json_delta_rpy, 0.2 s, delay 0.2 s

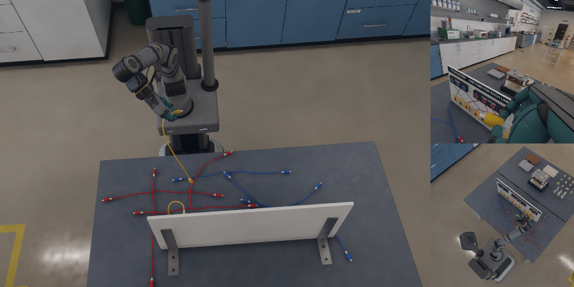R 450 38 522, -12 57 -81, 98 21 0, 3, tips 15 26 90, 15 46 92, 6 38 52. Base. Camera 1249 157 1574, -54 0 -84, 6 100 -3

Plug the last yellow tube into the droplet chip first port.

{"arm": {"position": {"x": 0.0, "y": 0.9, "z": 0.0}, "grip": 0.00, "thumb": {"thumb_x": -1.3, "thumb_y": -0.1, "thumb_z": 0.3}, "index": {"index_x": 0.3, "index_y": -0.5, "index_z": -1.4}}, "base": {"forward": -0.8, "left": 61.0, "turn_left": 0.0}}
